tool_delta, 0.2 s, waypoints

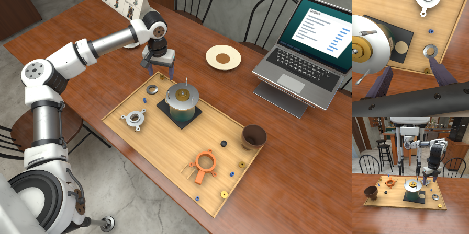R -73 624 568, 1 100 -1, -96 1 27, 76. Base. Camera 1537, -2 86 51, 100 2 0

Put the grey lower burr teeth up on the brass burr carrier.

R485529541500500490500 B500500500
